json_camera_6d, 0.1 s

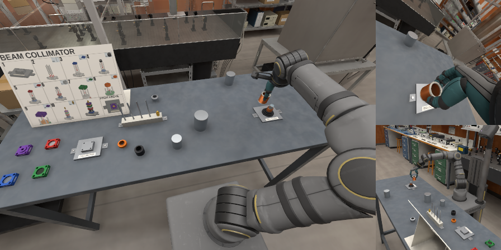R 319 -121 621, -1 63 78, 51 -67 55, 27, tips 12 18 104, 20 58 105, 5 56 105. Base. Camera 541, 0 -63 -78
{"arm": {"position": [0.319, -0.121, 0.621], "rotation": [-0.861, -0.400, 0.316, 0.509, -0.666, 0.545], "gripper": 0.027, "thumb": [0.012, 0.018, 0.104], "index": [0.020, 0.058, 0.105], "middle": [0.005, 0.056, 0.105]}, "base": [0.000, 0.000, 0.000]}

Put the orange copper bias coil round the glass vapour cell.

{"arm": {"position": [0.374, -0.131, 0.641], "rotation": [-0.853, -0.408, 0.327, 0.522, -0.665, 0.533], "gripper": 0.012, "thumb": [0.014, 0.036, 0.099], "index": [0.018, 0.047, 0.102], "middle": [0.005, 0.048, 0.102]}, "base": [0.000, 0.000, 0.000]}
